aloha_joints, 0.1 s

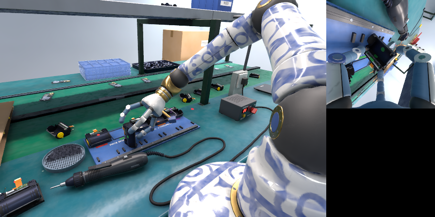R joints 57 61 49 104 13 46 -113, 502 40 66, 5 80 -60, 11 59 80, 79, tips 0 -48 147, 41 24 146, -41 24 146. Torso joints 479. Base. Camera 41 283 399, 69 -57 -44, -63 -78 3
[0.986, 1.060, 0.850, 1.816, 0.226, 0.808, -1.968, 0.56, 0.000, -0.048, 0.147, 0.041, 0.024, 0.146, -0.041, 0.024, 0.146, 0.479, 0.000, 0.000, 0.000]

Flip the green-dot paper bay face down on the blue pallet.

[0.994, 1.054, 0.851, 1.813, 0.225, 0.820, -1.968, 0.56, 0.000, -0.049, 0.147, 0.042, 0.025, 0.146, -0.041, 0.024, 0.146, 0.479, 0.000, 0.000, 0.000]
